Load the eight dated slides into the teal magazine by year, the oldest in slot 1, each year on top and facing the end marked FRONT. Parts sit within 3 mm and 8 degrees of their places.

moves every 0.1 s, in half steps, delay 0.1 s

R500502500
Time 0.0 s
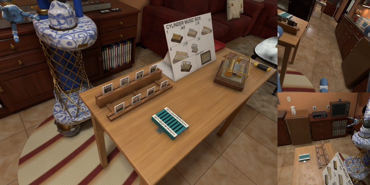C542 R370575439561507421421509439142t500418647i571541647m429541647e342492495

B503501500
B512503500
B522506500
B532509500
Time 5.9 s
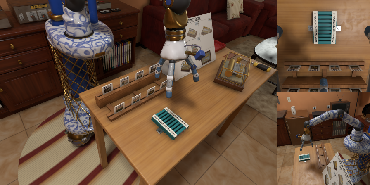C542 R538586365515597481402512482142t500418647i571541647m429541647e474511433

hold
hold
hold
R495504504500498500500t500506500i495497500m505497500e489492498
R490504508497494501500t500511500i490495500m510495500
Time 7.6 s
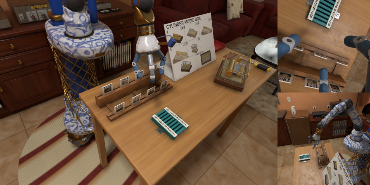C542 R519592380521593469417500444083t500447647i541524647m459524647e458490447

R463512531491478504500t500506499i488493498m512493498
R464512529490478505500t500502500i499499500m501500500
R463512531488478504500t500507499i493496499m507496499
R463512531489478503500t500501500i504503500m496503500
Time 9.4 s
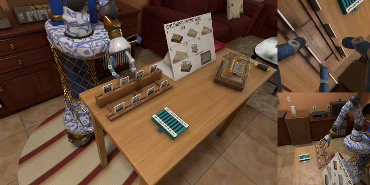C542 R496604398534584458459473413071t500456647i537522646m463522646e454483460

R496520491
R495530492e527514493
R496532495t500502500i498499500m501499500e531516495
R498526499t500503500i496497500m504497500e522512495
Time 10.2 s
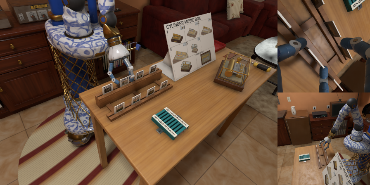C542 R495612396534584458459473413066t500459647i535521646m465520646e462488456

Rt500499500
Rt500501500i499500500m501500500
Rt500504500i496498500m504498500
Rt500502500i499499500m502499500
R501502498t500505500i496498500m504498500
Rt500505500i496498500m504498500
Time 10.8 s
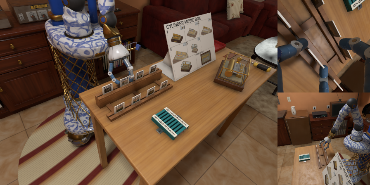C542 R495612396534584458459473413062t500461647i534519646m466519646e462488456

hold
Rt500502499m503498499
Ri498499499m503497499
Rt500504499i497498499m504496499
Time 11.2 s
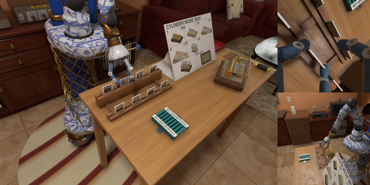C542 R495611396534584458459473413055t500464646i530517646m469519646e462488456

hold
hold
hold
R500494500
R503482499
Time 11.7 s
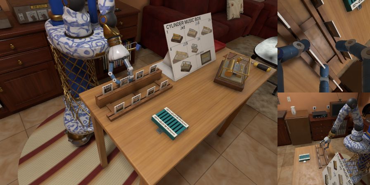C542 R495611396534584458459473413053t500465646i527516645m469519646e462488456

R512470491
R526464476501500498500
R549474455502500497500
R565490439502500497500
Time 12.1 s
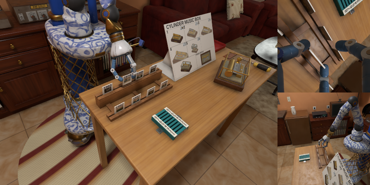C542 R499604392535584458459474413053t500465646i527516645m469519646e456485456

R574504432502500497500
R576508432501500494500
R575510431501500494500
R575512431501498494500
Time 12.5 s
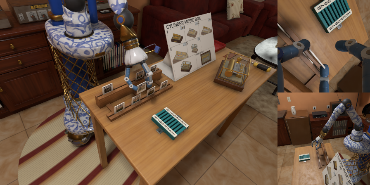C542 R514604380536584459458476413053t500465646i527516645m469519646e456491442

R575512431
R575514431500500496500
R575516431501500494500
R575516431
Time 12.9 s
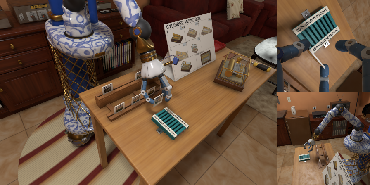C542 R533606363538584461458478412053t500465646i527516645m469519646e458503427

R572518431500500496500
R569522436500500496500m503495499
R555528447500500496500
R541534464
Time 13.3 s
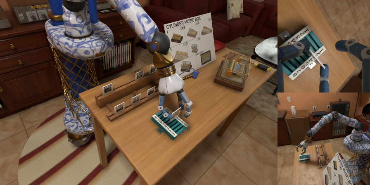C542 R548610348540584463457481412053t500465646i527516645m469519646e464521416

R525532482498498496500
R510526495
R503516499
R502508501
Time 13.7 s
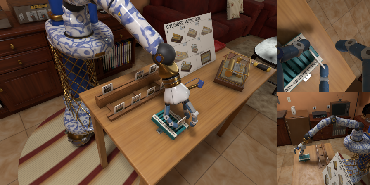C542 R552615344542583463458482411053t500465646i527516645m469519646e467532413

hold
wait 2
R501506498
R501512498501500498500
R501512498
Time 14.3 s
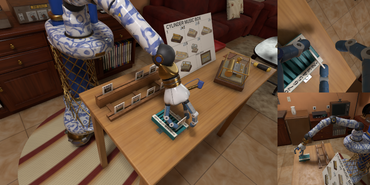C542 R553615344542583463458481411053t500465646i527516645m469519646e468533413

R499510497
R498508499
R497506498
R498506499499500502500
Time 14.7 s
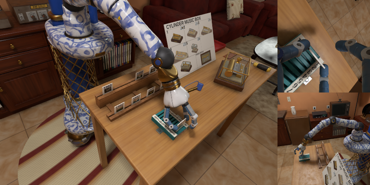C542 R553618344543583463458482411053t500465646i527516645m469519646e468534413

R502510501497500505500
R504512505495500509500
R504512505493500508500
R505510503493500508500e511502509
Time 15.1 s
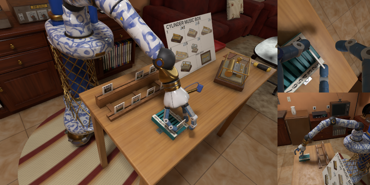C542 R553619344540583462458480411053t500465646i527516645m469519646e470535414

R505510503496500507500e509504508
R503512502
R502512504496500502500
R501510503
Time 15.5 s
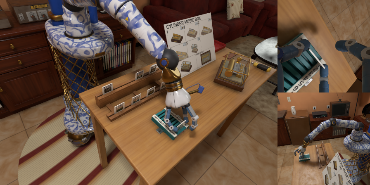C542 R554621345536584459459474412053t500465646i527516645m469519646e472537415

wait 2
Rt500503499
Rt500501500m501498500
Rt500499500m499500500
Ri501501500m499500500
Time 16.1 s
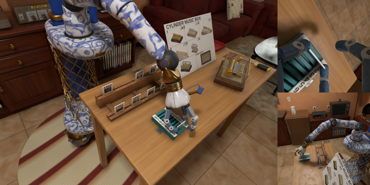C542 R554622345536583457460473413053t500464646i527516645m469519646e473537416

Rt500498500i502501500m498501500
Rt500498500i503502500m498501500
Rt500497500m498501500
Rt500498500i503502500
Rt500499500i503502501m500499500
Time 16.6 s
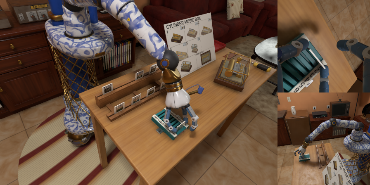C542 R554622345536583457460473413058t500462647i529517645m467520647e473537416

R498496499t500495500i507504501m496501500
R498488499
R495474509
R491464523i503501500m498501500
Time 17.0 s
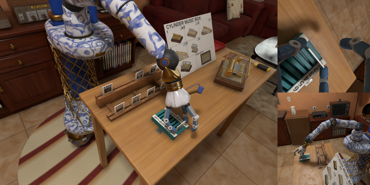C542 R553621345536583457460473413068t500457646i535521646m464521647e473536416

R480468544
R470478566
R460488578
R457496586
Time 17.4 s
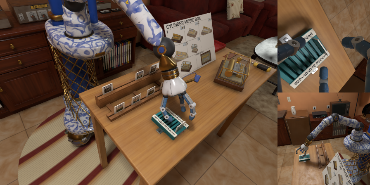C542 R550614352536583457459472413071t500456646i538522646m462522646e471521422

R455502590
R456504588
R456506588502500504500
R457506586
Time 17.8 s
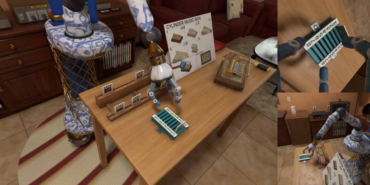C542 R540613370536582457459473413072t500456646i538522646m462522646e474506438

R461508579501500503500
R464510572
R473510552
R483508532e513494545
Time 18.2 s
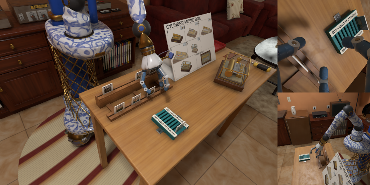C542 R530614390536583457459473413072t500456646i538522646m462522646e477500455

R492508516499500502500e508498528
hold
hold
hold
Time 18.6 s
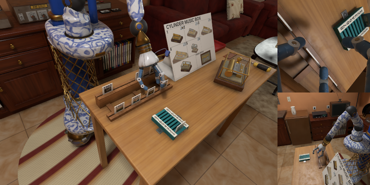C542 R528615394536583457459472413072t500456646i538522646m462522646e480499461

R499502502
hold
R498504499
R496512495500502500500
R494520494
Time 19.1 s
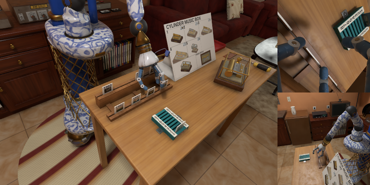C542 R527615394536583457459472413072t500456646i538522646m462522646e480500461

R496526495
R497528498i499500500
R498522499t500503500i496498500m504498500
R500514500t500502500i498499500m502499500
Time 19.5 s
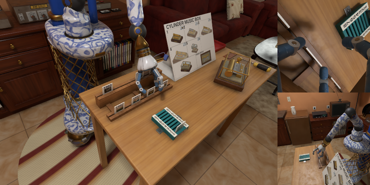C542 R527619393535583457458472413072t500456646i538522646m462522646e483503460

Rt500503500i496498500m504498500
R499504502t500501500i500500501m500500501
Ri501500500m499500500
Ri501501500
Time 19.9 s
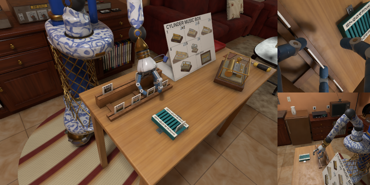C542 R527622393535583457458472413065t500459647i535520647m465520647e484504460

Rt500504500i496498500m504498500
Rt500505500
Rt500505500i496497500m505498500
Rt500501500i498499500m502499500
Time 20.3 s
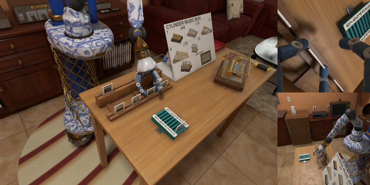C542 R527622393535583457458472413059t500463647i533519647m467519647e484504461

Rt500503499i496498499m504497499
hold
Rt500504499i496498499m504497499
hold
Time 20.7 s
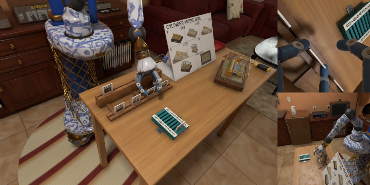C542 R526622393535583457458472413054t500464646i529517646m469519647e484504461

Rm503496499
hold
hold
R500494500
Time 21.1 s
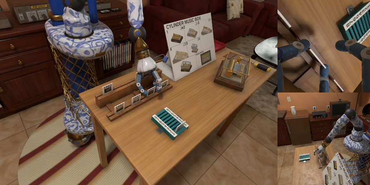C542 R527622393535583457458472413053t500464646i527516646m469519647e484504461

R502482497
R506470487503500499500
R514462473
R527470448502500497500
